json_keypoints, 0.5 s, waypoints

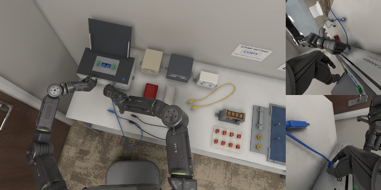R 619 83 44, 63 -12 -77, 21 98 2, 5, tips 14 27 104, 13 51 105, 5 38 53, -8 36 47, -18 35 43. L 646 169 147, 81 -48 -32, 53 85 6, 10, tips 12 -23 105, 13 -56 105, 6 -37 62, -8 -33 56, -18 -33 50. Base. Camera 218 -74 1159, 31 -2 -95, -4 -100 1
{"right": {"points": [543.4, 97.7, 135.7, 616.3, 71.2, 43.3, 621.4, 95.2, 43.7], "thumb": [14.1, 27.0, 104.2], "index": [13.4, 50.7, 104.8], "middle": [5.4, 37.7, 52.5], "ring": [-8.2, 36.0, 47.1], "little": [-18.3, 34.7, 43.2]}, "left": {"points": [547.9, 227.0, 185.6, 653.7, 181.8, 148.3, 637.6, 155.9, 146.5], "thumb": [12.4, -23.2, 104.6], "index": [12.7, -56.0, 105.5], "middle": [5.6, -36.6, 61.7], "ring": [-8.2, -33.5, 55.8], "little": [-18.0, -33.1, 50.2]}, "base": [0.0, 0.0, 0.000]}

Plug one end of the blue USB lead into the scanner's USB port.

{"right": {"points": [550.0, 93.8, 137.8, 623.4, 69.4, 45.5, 627.6, 88.9, 45.8], "thumb": [16.1, 51.5, 93.7], "index": [17.6, 27.2, 93.8], "ring": [-8.3, 36.1, 46.9], "little": [-17.6, 33.8, 43.8]}, "left": {"points": [548.1, 227.0, 185.5, 654.0, 181.8, 148.1, 637.8, 155.9, 146.3], "thumb": [13.2, -23.2, 104.6], "index": [12.8, -55.7, 105.0], "middle": [5.6, -36.7, 61.9], "ring": [-8.2, -33.4, 55.8], "little": [-17.4, -33.1, 49.4]}, "base": [-0.1, 0.3, 0.000]}
